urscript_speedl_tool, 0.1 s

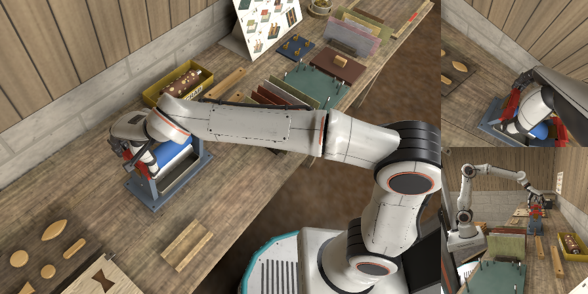R -184 738 470, -1 100 -1, -77 0 63, 96, tips 22 7 177, 34 124 178, 9 124 178, -14 60 80, -31 60 72. Base. Camera 915, 4 82 58, 100 -5 0

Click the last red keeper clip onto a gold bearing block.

speedl(in_tool([0.000, 0.000, 0.000, 0.00, 0.00, 0.00]), a=5)
rq_move(71)
set_thumb([-0.001, -0.019, 0.000])
set_index([0.001, 0.010, 0.000])
set_middle([0.000, 0.010, 0.001])
set_ring([0.000, 0.000, 0.000])
set_little([0.000, 0.000, 0.000])
set_base([0.000, 0.000, 0.00])
